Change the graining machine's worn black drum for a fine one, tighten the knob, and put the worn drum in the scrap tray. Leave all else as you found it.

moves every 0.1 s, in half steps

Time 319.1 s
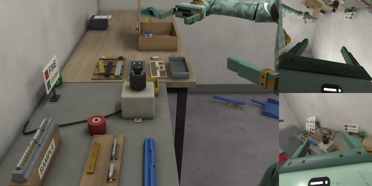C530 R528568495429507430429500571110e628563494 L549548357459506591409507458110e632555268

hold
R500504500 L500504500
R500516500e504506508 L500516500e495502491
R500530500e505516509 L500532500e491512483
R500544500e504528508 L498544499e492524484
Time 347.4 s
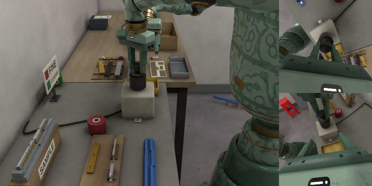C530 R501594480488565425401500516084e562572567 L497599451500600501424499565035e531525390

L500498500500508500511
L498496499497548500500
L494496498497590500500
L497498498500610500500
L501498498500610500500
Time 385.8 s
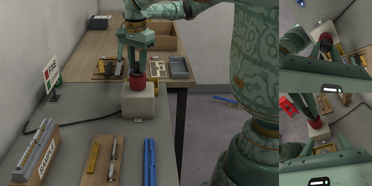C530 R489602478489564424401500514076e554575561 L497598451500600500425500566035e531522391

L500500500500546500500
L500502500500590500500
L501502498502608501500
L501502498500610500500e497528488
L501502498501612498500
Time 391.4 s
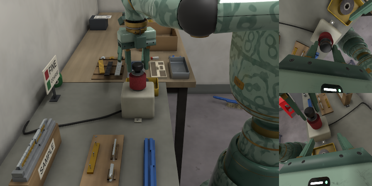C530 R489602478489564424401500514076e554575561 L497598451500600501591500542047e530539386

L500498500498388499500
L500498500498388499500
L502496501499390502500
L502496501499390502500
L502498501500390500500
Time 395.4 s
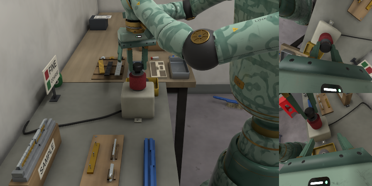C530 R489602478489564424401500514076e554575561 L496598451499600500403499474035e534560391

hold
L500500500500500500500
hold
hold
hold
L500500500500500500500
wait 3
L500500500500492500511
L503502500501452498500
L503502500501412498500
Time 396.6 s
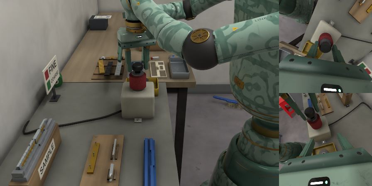C530 R489602478489564424401500514076e554575561 L497598451500600500408500461046e534559391

L503500500498394499500
L503500500497390500500
L501498498499388502500
L500498500499388502500
L500498500500388500500
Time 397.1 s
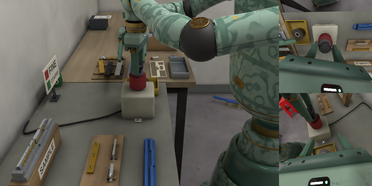C530 R489602478489564424401500514076e554575561 L497598451500600500484500401046e532553388

L500498500500388500500
L501498498499390502500
L501498498497390500500
L500498500500388500500e497480498
L500498500500388500500
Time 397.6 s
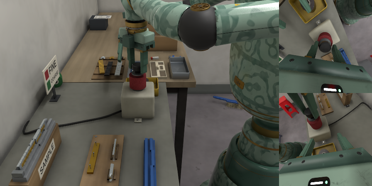C530 R489602478489564424401500514076e554575561 L497598451500600500577500436046e531546387

L500498500500390500500
L500498500497390500500
L500498500497388500500
L502498501500388500500
L501498498500390500500
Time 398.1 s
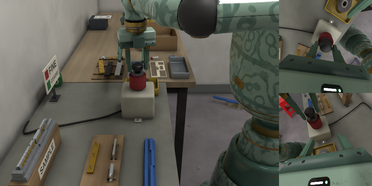C530 R489602478489564424401500514076e554575561 L497598451500600500595500533046e530539387

L501498498500390500500
L500498500499390502500
L502498501500388500500
L502498501500388500500
L502498501500390500500
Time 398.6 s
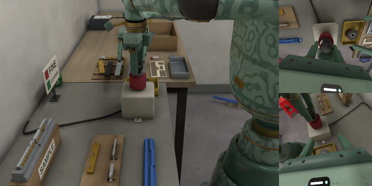C530 R489602478489564424401500514076e554575561 L497598451500600500521500598046e530531388

L500498500500390500500
L500498500500388500500
L500498500500388500500
L500498500500396500460
L501498498500428500460
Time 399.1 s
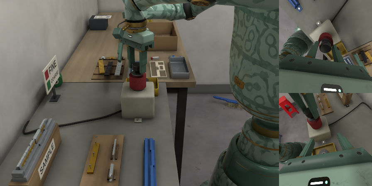C530 R489602478489564424401500514076e554575561 L497598451500600501428500570035e531523390

L501498498500470500465
L501498498500532500500
L501498498500584500500
L501498498500610500500e495524493
L501500498500614500500
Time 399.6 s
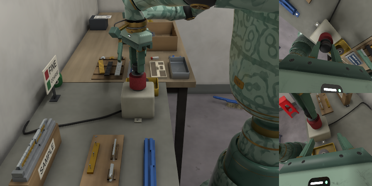C530 R489602478489564424401500514076e554575561 L497598451500600501458500591035e531526389

L503500500500614500500
L502500497500612500500
L502500497501612498500
L502500497501612498500
L502500497501614498500
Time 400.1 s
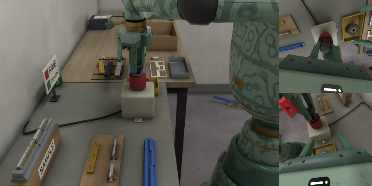C530 R489602478489564424401500514076e554575561 L497598451500600500557500582035e530534387

L504500495501614498500
L504502495501612498500
L504502495501612498500
L504502495501614498500
L502502494501614498500
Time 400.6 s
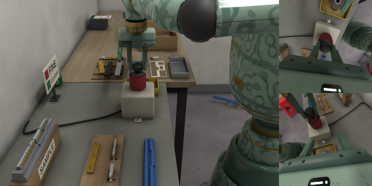C530 R489602478489564424401500514076e554575561 L497598452499600500600501492035e530542387

L502502494501612496500
L502502494500612497500
L502502494500612497500
L501502496500614497500
L501502496500614497500
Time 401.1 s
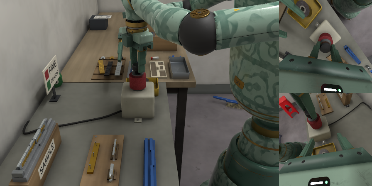C530 R489602478489564424401500514076e554575561 L497598451500600501543501410035e531550387

L501504496500614497500
L501504496501612498500
L502504497501612498500
L502504497501614498500
L501504498501612498500
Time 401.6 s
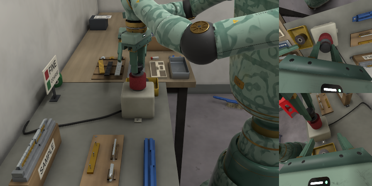C530 R489602478489564424401500514076e554575561 L497598451500600500444500417035e533556389

L501504498501612498500
L503504500501606498500
L503504500501568498500
hold
hold
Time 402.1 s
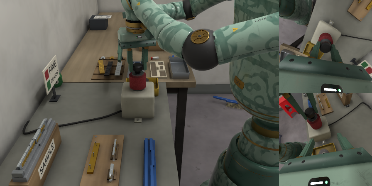C530 R489602478489564424401500514076e554575561 L496598451499600500403499474035e534560391

hold
L500500500500500500500
hold
hold
hold
L500500500500500500500
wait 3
L503502500501454498511
L503504500501408498500
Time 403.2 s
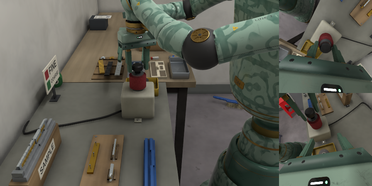C530 R489602478489564424401500514076e554575561 L497598451500600500407500463046e534559390

L503502500498390499500
L503498500498388499500
L500496500499388502500
L500498500499388502500
L501500498499388502500
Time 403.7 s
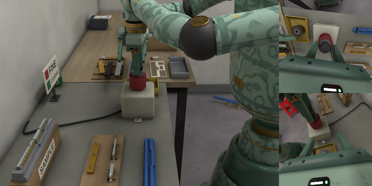C530 R489602478489564424401500514076e554575561 L497599451500600500494500400046e532553388

L501498498500390500500
L500498500500390500500
L500498500498388499500
L500498500498388499500
L500498500499390502500
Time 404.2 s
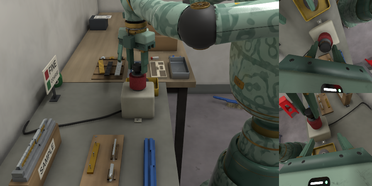C530 R489602478489564424401500514076e554575561 L497599451501600500576500436046e530545387

L501498498499390502500
L503498500500388500500
L500498500500388500500
L500498500498390499500
L500498500498390499500
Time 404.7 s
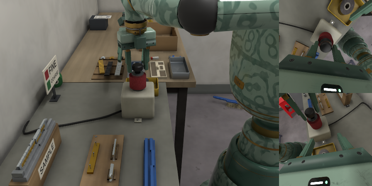C530 R489602478489564424401500514076e554575561 L497599451500600500595500532046e530538386

L500498500499390502500
L500498500499388502500
L502498501500388500500
L502498501500388500500
L500498500500390500500
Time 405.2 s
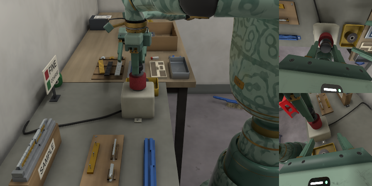C530 R489602478489564424401500514076e554575561 L497599451500600500511500599046e530530388

L500498500500390500500
L501498498500390500500
L502498501500388500500
L502496501500396500460
L500496500500428500460
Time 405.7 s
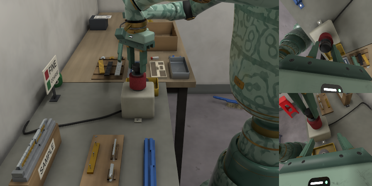C530 R489602478489564424401500514076e554575561 L497599451500600500424500565035e531522391

L501498498500470500460
L501500498500532500500
L501500498500584500500
L501500498500610500500
L501500498500614500500
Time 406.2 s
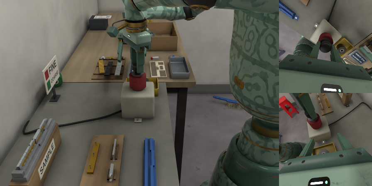C530 R489602478489564424401500514076e554575561 L497598451500600500467500595035e531526389

L501500498500614500500
L502500497500614500500
L502502497501614498500
L502502497501612498500
L502502497501612498500
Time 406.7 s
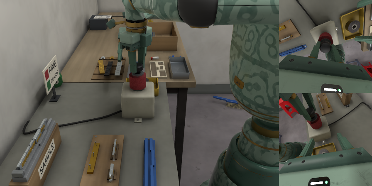C530 R489602478489564424401500514076e554575561 L497598451500600500565500576035e530535387

L502502497501614498500
L502502497501614498500
L504502495502614497500
L504502495502612497500
L504502495501612496500
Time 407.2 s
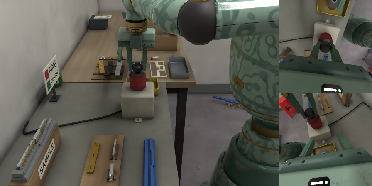C530 R489602478489564424401500514076e554575561 L497598452499600500598501482035e530543386

L502504494500614497500
L502504494500614497500
L502504494500614497500
L501504496500614497500
L501504496500612497500
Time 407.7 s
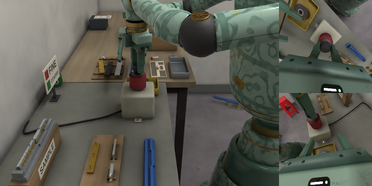C530 R489602478489564424401500514076e554575561 L497598451499600501533501406035e531550387

L502504497500612497500
L502504497500612497500
L502504497500614497500
L502504497500614497500
L502504497500614497500
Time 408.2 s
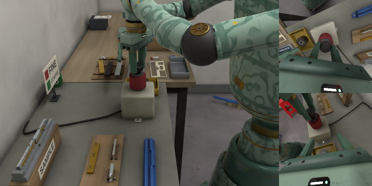C530 R489602478489564424401500514076e554575561 L497598451499600500436500424035e533556389

L502506497501614498500
L504506498501606498500
L504506498500566497500
L504506498500524497500
L504504498500504497500
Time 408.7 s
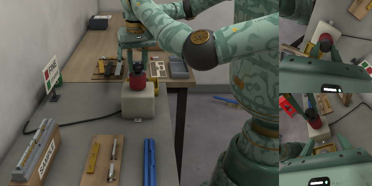C530 R489602478489564424401500514076e554575561 L496598451499600500403499474035e534560391

hold
L501500498500500500500
hold
hold
hold
L501500498500500500500
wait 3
L501500498500492500512
L503502500500452497500
